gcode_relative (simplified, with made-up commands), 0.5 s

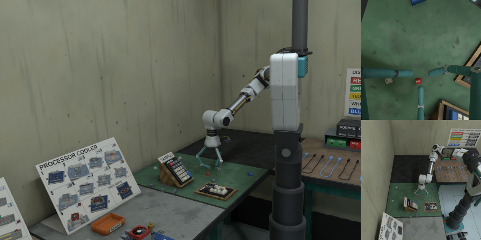R 415 -296 21, 0 1 -100, 22 98 1, 40, tips 0 -27 168, 22 13 168, -23 13 168. Base. Camera -156 1266 724, 42 -88 -24, -91 -42 -6

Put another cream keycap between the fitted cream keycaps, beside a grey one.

G91 G1 X35.6 Y-68.7 Z-6.5 A0.0 B0.0 C-33.8 S39.9
